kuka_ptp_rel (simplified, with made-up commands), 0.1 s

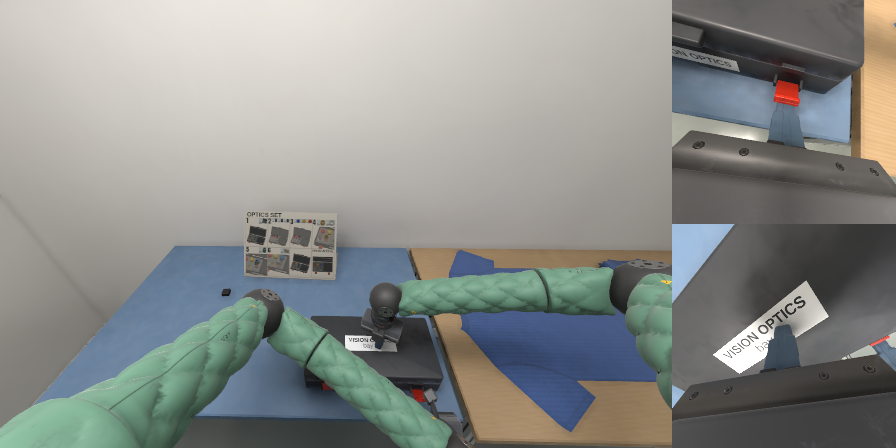R joints 73 42 -106 117 -115 72 -74, 595 -123 96, 0 0 -100, -42 -91 0, 0. L joints 60 -1 -118 109 13 -103 -58, 451 -229 39, 71 1 -71, 1 -100 0, 0. Torso joints 858. Base. Camera 152 -3 837, 83 2 -55, 2 -100 0

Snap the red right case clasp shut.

R: PTP_REL {A1 -0.06, A2 -0.02, A3 -0.03, A4 -0.05, A5 -0.06, A6 -0.05, A7 0.00}
L: PTP_REL {A1 0.40, A2 0.09, A3 0.19, A4 0.16, A5 0.33, A6 0.09, A7 -0.09}
SET_torso({t1 0.9})
